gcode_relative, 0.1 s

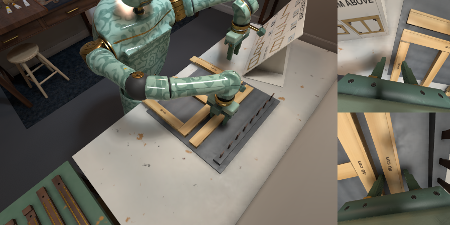R 652 -39 23, 1 -1 -100, 100 0 1, 53. L 521 220 125, 1 -1 -100, -1 -100 1, 43. Base. Camera 835 -447 688, -44 36 -82, 70 71 -7

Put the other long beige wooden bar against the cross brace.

T1 G91 G1 X0.0 Y0.0 Z0.0 A0.0 B0.0 C0.0 S18.5
